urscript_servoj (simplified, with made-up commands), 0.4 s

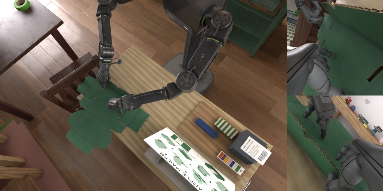R joints 83 34 -105 86 51 -32 47, 626 -76 40, 15 8 -99, 85 49 17, 18, tips 13 18 91, 14 61 92, 5 36 63, -8 34 56, -18 33 50. L joints 72 20 -84 53 99 -40 -64, 678 69 11, 35 4 -94, -20 98 -3, 60, tips 12 10 102, 14 -87 104, 5 -37 62, -8 -33 56, -18 -33 50. Torso joints 672. Base. Camera 694 531 1071, -17 -36 -92, -77 63 -11
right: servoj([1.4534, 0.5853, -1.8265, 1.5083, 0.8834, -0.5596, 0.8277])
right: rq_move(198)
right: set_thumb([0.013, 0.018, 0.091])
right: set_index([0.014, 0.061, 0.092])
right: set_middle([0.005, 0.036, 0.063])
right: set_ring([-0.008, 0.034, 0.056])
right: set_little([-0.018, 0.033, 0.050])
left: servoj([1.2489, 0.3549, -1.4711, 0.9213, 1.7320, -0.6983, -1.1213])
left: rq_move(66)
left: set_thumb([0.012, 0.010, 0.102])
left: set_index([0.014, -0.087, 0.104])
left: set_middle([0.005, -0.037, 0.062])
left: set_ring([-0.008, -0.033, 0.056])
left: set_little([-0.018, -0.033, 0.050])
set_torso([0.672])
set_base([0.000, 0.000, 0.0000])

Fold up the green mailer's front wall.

right: servoj([1.4509, 0.5838, -1.8270, 1.5044, 0.8880, -0.5566, 0.8254])
right: set_thumb([0.014, 0.018, 0.091])
right: set_middle([0.005, 0.036, 0.062])
right: set_ring([-0.009, 0.034, 0.055])
right: set_little([-0.018, 0.034, 0.050])
left: servoj([1.2416, 0.3348, -1.4809, 0.8873, 1.7291, -0.7112, -1.1375])
left: rq_move(113)
left: set_thumb([0.016, 0.007, 0.103])
left: set_index([0.020, -0.075, 0.107])
left: set_ring([-0.009, -0.033, 0.055])
left: set_little([-0.017, -0.033, 0.051])
set_base([0.000, 0.000, 0.0006])
